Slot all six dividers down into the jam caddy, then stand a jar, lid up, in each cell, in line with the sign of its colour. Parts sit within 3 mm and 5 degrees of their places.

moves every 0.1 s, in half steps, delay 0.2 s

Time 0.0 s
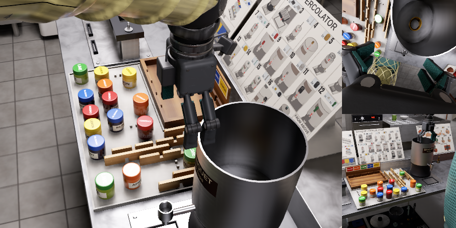C544 R509624378500600500530500404112e459511283

hold
B500500505
B500500518
R500500503 B500500535
R499500506 B500500550
R499500506 B500500560
B500500564
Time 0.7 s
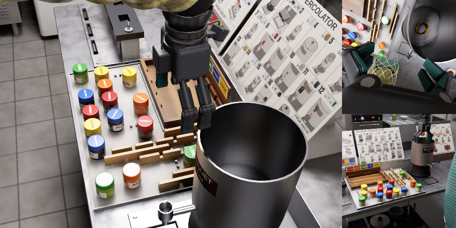C544 R505624393500600500539500408112e465511294

R498500501 B500500563
B500500558
B500500548
B500500532
R500498497 B500500515
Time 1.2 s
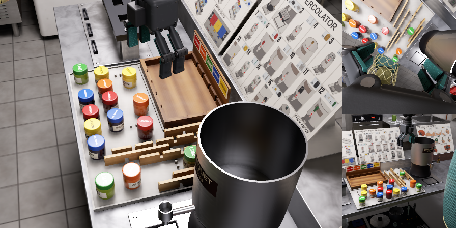C544 R492624426500600500558500418112e474511320

R502498493
hold
R500500500
hold
hold
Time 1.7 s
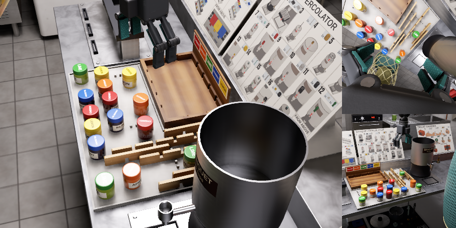C544 R490624429500600500560500420112e475511323

hold
R507498502500504500460
R516500508500508500460
R532514516500516500460
R547532522500524500460
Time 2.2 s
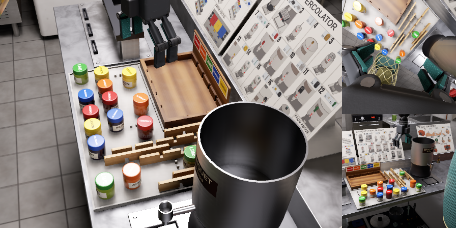C544 R492624430500600500558500418100e475511324

R555554526500530500460e519520551
R558574527500530500460e525528559
R554586525502528499468e527534562
R544590522500524497500e526534558
R527592512500514497500
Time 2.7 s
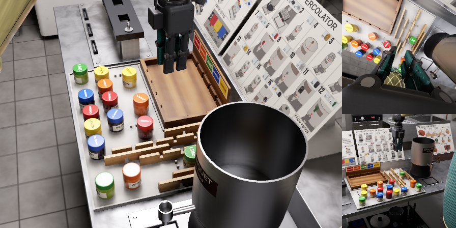C544 R506640436499600500535500406016e480518338

R510592507502506499500
R504592502
R501590502502502499500e521536542
R500590500e523538540
R499590498e521540542
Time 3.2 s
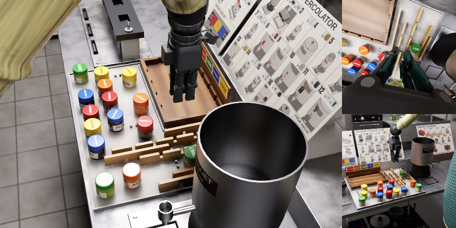C544 R510668438500600500527500404016e487528351

R500582500e517538540
R498574501e515536539
R498562501e510530533
R499550498e509526526
R499534498
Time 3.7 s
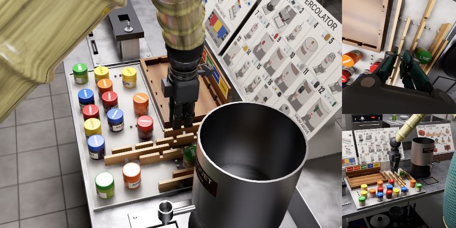C544 R510689438500600500527500404016e492538362

R500524500
R500512500
R500506500
hold
hold
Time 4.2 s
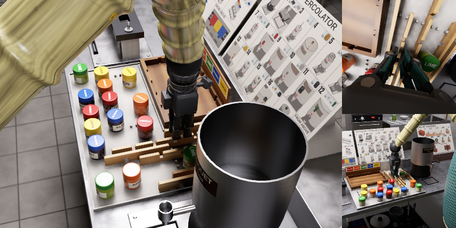C544 R510693438500600500527500404016e493541365

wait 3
R498498501
hold
hold
R498500501
hold
hold
R497506500
R496512498
R496520498
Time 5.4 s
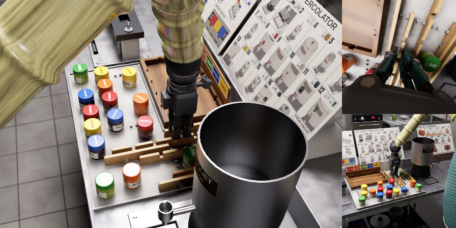C544 R510694439500600500527500404016e493541365

R499524498
R500520500
R500512500
hold
hold
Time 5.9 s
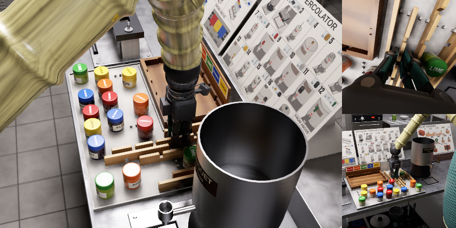C544 R509699438500600500527500404016e493544368

R500500500500500500484
hold
hold
hold
hold
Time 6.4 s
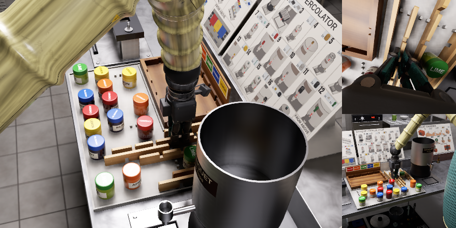C544 R509699438500600500527500404007e493544368

hold
R500484500
R498466501
R498436504500496500500e493470465
R500416510500492500500e493464455
R502420523500484500500e496476465
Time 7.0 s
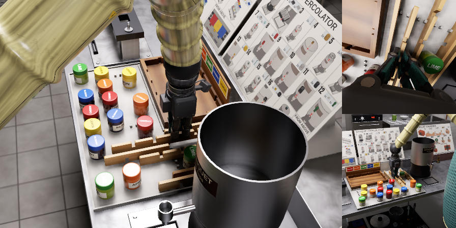C544 R509692439500600500529500404007e492540364

R505440539498474501500
R506468551498466501500
R504490555500464500500
R505500556500462500500
R504500555500462500500
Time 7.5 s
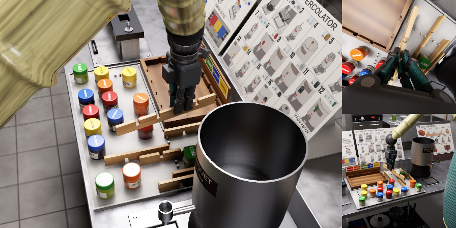C544 R510678449500600500552500414007e493539361

R505500556502462499500e518536521
R507500555502464499500e517536520
R507500555500462500500e515538524
R504500555500462500500e512538526
R505500556502462499500
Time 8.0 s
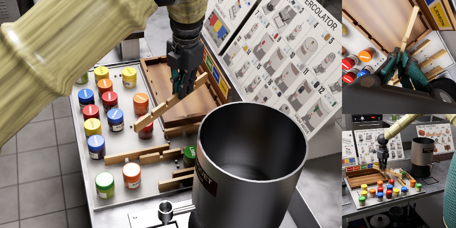C544 R512678464500600499579500438007e498550368

R505500556502462499500
R504498555500464500500
R504500555500464500500
R505500554502462499500
R505500554502462499500e504540529
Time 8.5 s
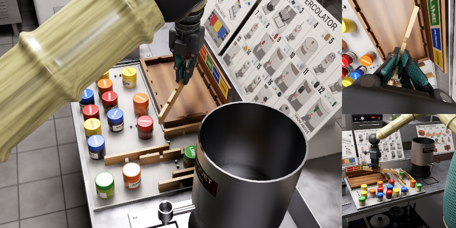C544 R513678480500600499595500470007e499560376

R505500556500462500500e501544532
R505500556500462500500e497542535
R505502554502464499500e495538534
R503506550502466499500e494540535
R504516545502470499500
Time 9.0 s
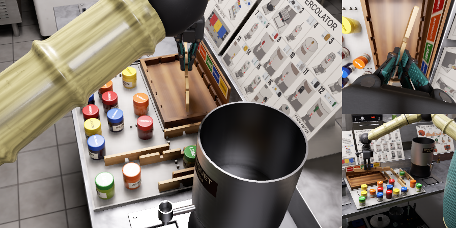C544 R515679496500600500600500509007e499571386

R503524538502476499500
R502532526500482500500
R502534516500488500500
R500534510
R501526504502498499500
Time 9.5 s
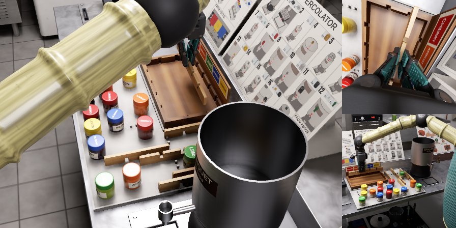C544 R516686504500600500596501527007e498582393

R500516500
R499506498
R499502498
hold
hold
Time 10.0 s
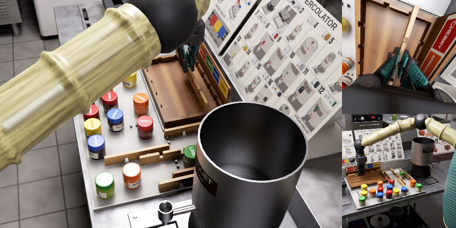C544 R516690504500600500596500528007e498584394

hold
R498500501
R498502501503500500500
R498506501506500501500
R500508500507500502500
R500510497
R501512494
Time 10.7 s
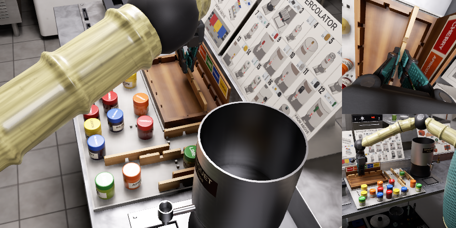C544 R515691504500600503596500527007e499585393

R499516498497498500500
R498520501493500498500e495520514
R500522503495500496500
R500520503496500498500
R500510500
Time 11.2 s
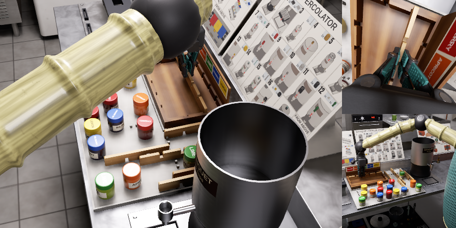C544 R515695504500600501596500528007e499588395

hold
hold
hold
R500502500500500500510
R500502500500500500509
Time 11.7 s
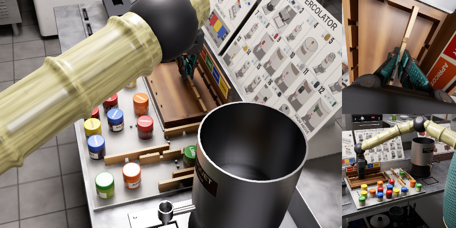C544 R516697504500600500596500528007e498589396

hold
hold
R497490500
R498476501
R501456494500502500500
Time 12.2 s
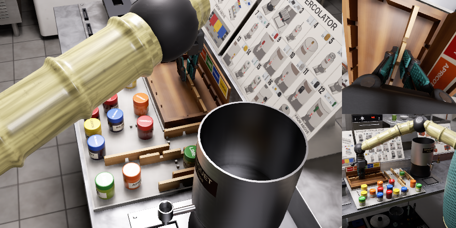C544 R515696504500600500596500528016e498589395

R502438486500508500500
R504442472500516500500
R506462458500526500500
R507484447500534500500e516460455
R510496440500538500500
